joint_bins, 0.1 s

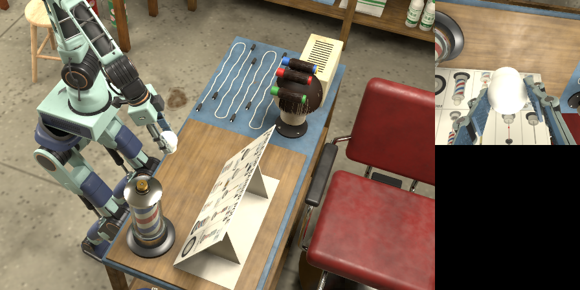R joints -11 -6 -42 118 15 55 -60, 406 -154 268, 32 13 -94, -36 93 0, 54. Torso joints 305. Base. Camera 900 -1014 1446, -23 59 -77, 93 38 1

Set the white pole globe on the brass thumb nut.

132 128 130 118 121 133 151 89 128 128 128 128
